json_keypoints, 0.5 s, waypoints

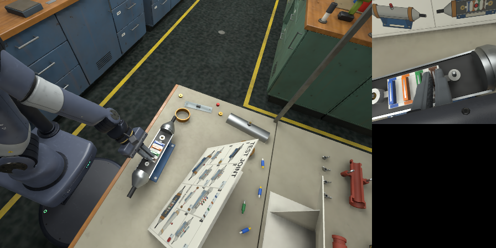R 433 185 95, 67 -2 -74, -5 -100 -1, 7. Base. Camera 620 -65 785, -13 55 -83, 94 34 8
{"arm": {"points": [352.8, 188.1, 183.9, 433.8, 198.5, 94.9, 432.5, 171.7, 94.6]}, "base": [0.0, 0.0, 0.000]}

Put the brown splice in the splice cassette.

{"arm": {"points": [353.9, 189.1, 194.2, 435.1, 206.9, 105.1, 433.0, 165.2, 104.7]}, "base": [0.1, -0.1, 0.000]}
